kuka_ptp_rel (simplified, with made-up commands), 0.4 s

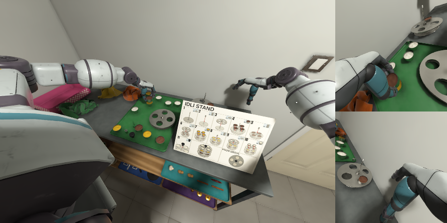R joints 96 11 -68 50 90 -50 -30, 960 104 194, 11 18 -98, 52 83 21, 119, tips 21 -14 152, 30 130 154, 6 130 154. L joints 92 92 -91 99 80 -35 12, 600 655 94, 0 0 -100, -100 0 0, 46, tips 21 -25 153, 33 -92 155, 9 -91 154. Torso joints 504. Base. Head 42 43. Camera 161 55 628, 54 49 -69, 67 -74 0

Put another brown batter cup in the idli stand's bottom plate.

R: PTP_REL {A1 -0.10, A2 -0.13, A3 0.03, A4 -0.31, A5 0.10, A6 0.00, A7 -0.24}
L: PTP_REL {A1 3.38, A2 -7.96, A3 -1.60, A4 1.39, A5 -13.21, A6 -5.56, A7 18.84}
L: GRIP(31.5)
